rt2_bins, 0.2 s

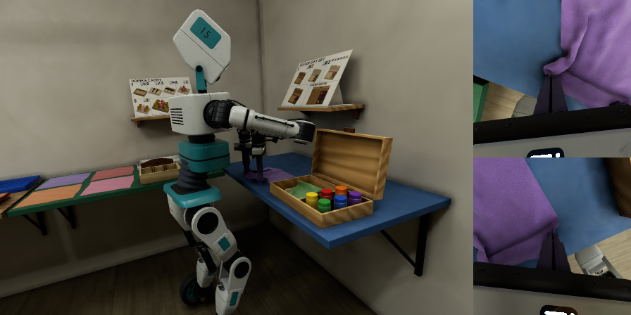R 302 -97 828, 0 0 -100, -71 -70 0, 2. L 327 69 828, 0 0 -100, 40 -92 0, 2. Base. Camera -398 -1081 1234, 49 84 -23, 85 -51 -8

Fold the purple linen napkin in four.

0 128 127 123 128 128 128 255 128 128 123 128 128 128 255 128 128 128
